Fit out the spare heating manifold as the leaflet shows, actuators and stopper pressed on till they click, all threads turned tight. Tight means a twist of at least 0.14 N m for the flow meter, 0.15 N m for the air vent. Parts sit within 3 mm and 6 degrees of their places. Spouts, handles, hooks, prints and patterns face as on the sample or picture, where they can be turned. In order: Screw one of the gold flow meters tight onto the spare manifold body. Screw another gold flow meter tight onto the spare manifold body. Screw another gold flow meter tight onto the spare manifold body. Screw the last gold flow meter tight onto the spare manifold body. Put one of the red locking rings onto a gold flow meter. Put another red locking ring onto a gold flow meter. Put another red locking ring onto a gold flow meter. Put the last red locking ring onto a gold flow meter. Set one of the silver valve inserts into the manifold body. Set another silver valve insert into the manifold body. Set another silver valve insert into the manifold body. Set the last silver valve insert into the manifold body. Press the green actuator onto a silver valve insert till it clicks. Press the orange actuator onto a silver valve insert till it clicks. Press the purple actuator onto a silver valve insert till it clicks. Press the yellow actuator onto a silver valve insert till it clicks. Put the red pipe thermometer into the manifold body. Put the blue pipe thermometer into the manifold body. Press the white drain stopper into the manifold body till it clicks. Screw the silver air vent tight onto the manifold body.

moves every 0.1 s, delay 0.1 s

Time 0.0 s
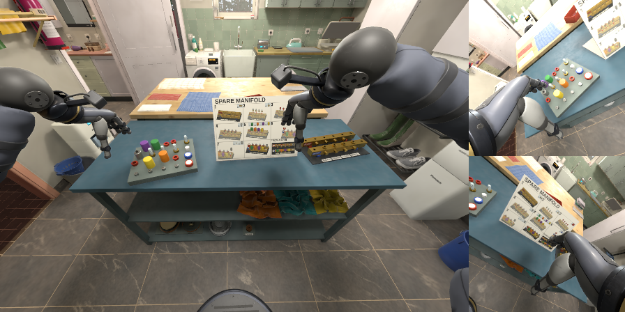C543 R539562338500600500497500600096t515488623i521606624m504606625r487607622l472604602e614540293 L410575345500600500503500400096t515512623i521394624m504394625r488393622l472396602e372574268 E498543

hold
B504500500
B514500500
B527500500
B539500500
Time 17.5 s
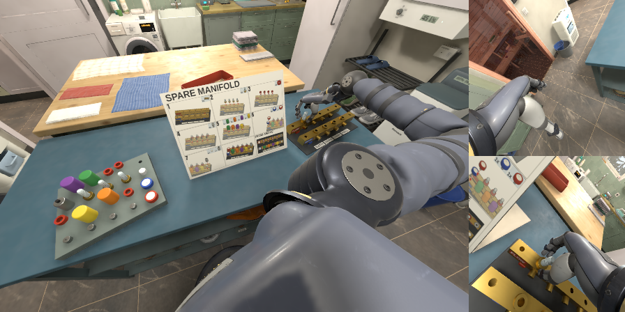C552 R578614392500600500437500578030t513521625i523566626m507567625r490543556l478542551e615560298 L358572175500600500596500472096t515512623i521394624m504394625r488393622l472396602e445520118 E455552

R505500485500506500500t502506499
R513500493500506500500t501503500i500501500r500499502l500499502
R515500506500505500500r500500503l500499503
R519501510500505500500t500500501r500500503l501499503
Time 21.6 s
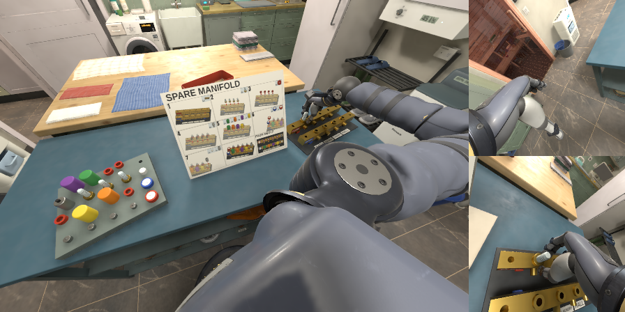C552 R582614392500600500493500600024t515527624i523565625m506567625r490541565l478539559e616555294 L358572175500600500596500473096t515512623i521394624m504394625r487393622l472396602e446520119 E455552

R486500497i501503501
R482500499e498502506
R481500503t505504500e497505509
R486500495t506506499i500501500e500501500 L500501500
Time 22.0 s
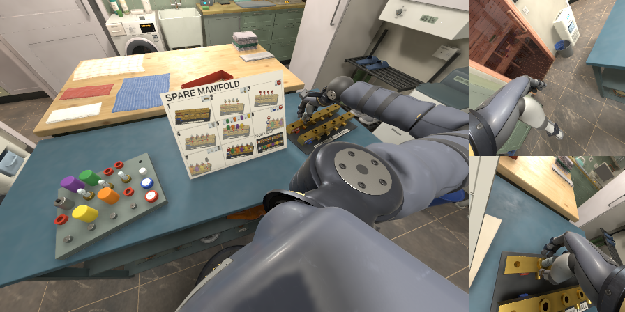C552 R578615392500600500493500600030t511522625i524566625m506567625r490541565l478539559e615555297 L358572175500600500596500473096t515512623i521394624m504394625r488393622l472396602e445520119 E455552

R494501485t505508499e503501488
R507501487t501503499 L501499501
R515501495t499500500
R521501499t498499500m500495499
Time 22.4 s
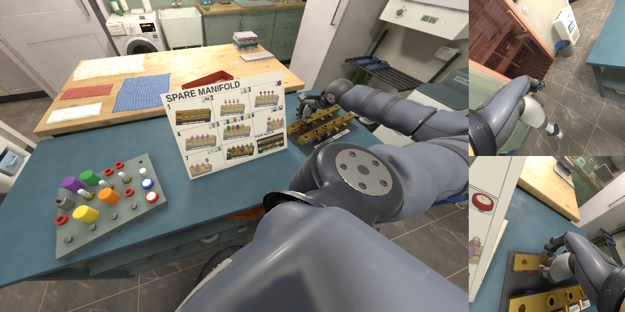C552 R576615389500600500493500600026t517528624i524567625m506572626r490541565l478539559e616556294 L359572175500600500596500473096t515512623i521394624m504394625r488393622l472396602e446520118 E455552

R521501499m500493499 L500500500
R513501508t499499500m500494498
R503501516i499494499m500499499
R491501510i499496499m500501500
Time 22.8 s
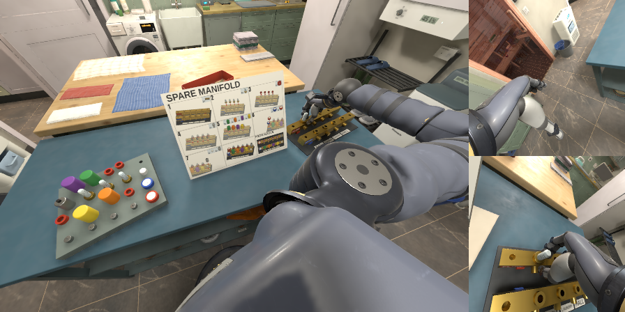C552 R583615390500600500493500600025t515527624i524570626m506566625r490541565l478539559e617556293 L359572175500600500596500473096t515512623i521394624m504394625r487393622l472396602e446520118 E455552

R485500499i500499500
R482500499
R482500503t505504500i500501500
R486500495t505506500e500502500 L499500500
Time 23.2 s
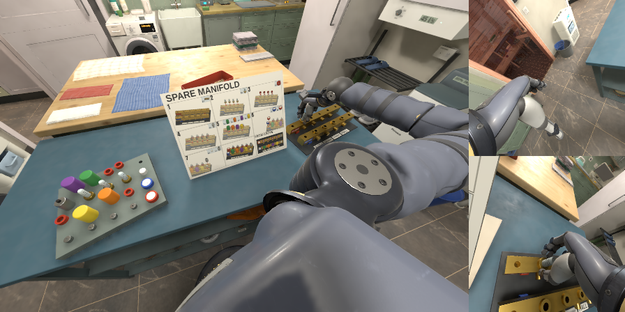C552 R577615393500600500493500600030t512521625i524566625m506566625r490541565l478539559e616555297 L359572175500600500596500473096t515512623i521394624m504394625r487393622l472396602e446520119 E455552

R494501485t504508499e504504486
R507501487t501503500
R516501495t499500500 L500500499
R522501498
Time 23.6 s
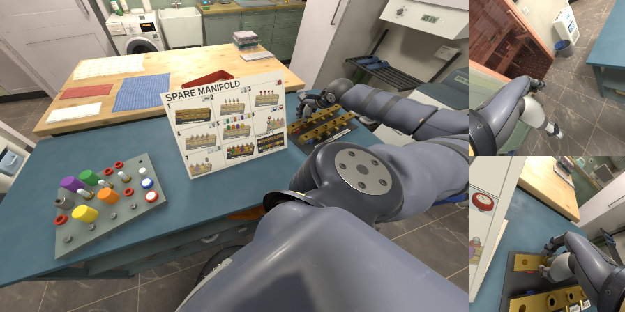C552 R576614389500600500493500600026t516528624i524567625m507571626r490541565l478539559e616555294 L359572175500600500596500473096t515512623i521394624m504394625r487393622l472396602e446520118 E455552

R522502499t499499500m499494499
R513502508m499494499
R502501516i499494499m500498499
R491500510m500501500
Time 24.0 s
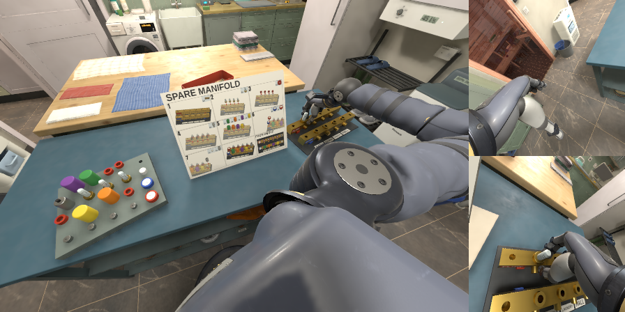C552 R583615390500600500493500600026t515527624i524569626m506566625r490541565l478539559e617555293 L358572175500600500596500473096t515512623i521394624m504394625r488393622l472396602e446520118 E455552

R486500499i500499500
R482500499
R482500503t505504499e497504509
R490500500t505507499 L500500500
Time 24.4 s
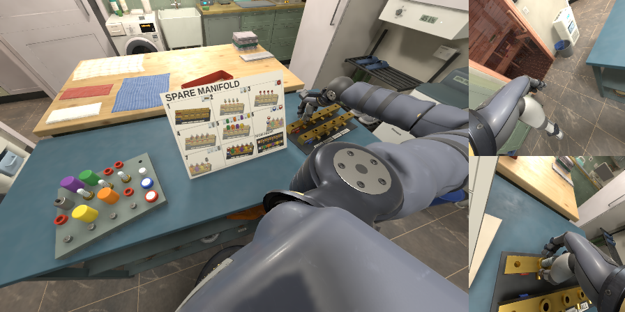C552 R578615392500600500493500600030t511522625i524566625m506567625r490541565l478539559e615554297 L358572175500600500596500473096t515512623i521394624m504394625r487393622l472396602e445520119 E455552

R500500493t505509499
R508500492t503508499
R511498496500498500500t502502500i500503500m500503500 L500500500
R507499499500487500500t500499500e502485498
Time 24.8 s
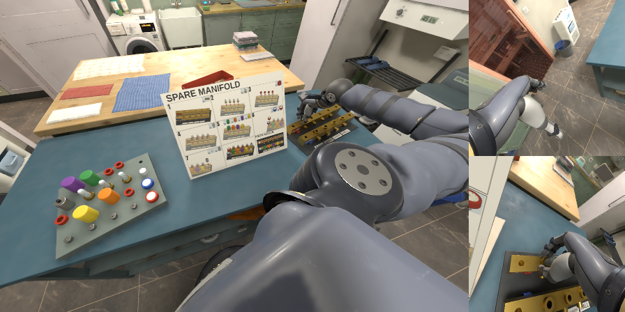C552 R577615390500600500493500600024t518529624i524566625m506568625r490541565l478539559e616556295 L359572175500600500596500473096t515512623i521394624m504394625r488393622l472396602e446520118 E455552

R503500500500474500500t498498500e500476502 L500500501e500502500
R500500501500468500500t497500500i500496500m500495500r500500501
R500499501501466500500t498499500m500495500
R500500500501464500500i500495500m500495500
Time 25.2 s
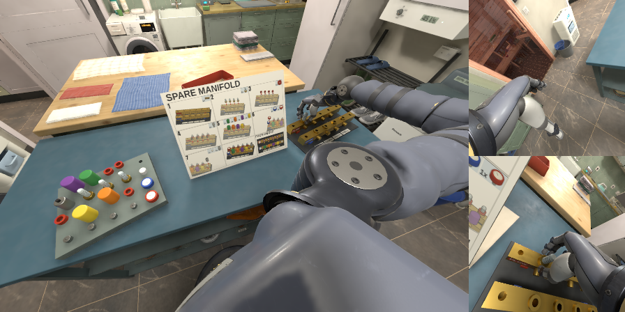C552 R579615390500600500457500590025t516527624i524567625m506567625r490541566l478539559e616549296 L359572175500600500596500473096t515512623i521394624m504394625r488393622l472396602e446520118 E455552

R500500500500471500500i500495500m501500500
R499500500500487500500t500507499i499496499m500496499r500500499
R499500499500505500500t501517496i499493498m500492497r500500497l501501498
R500500498500520500500m499493497e503490491
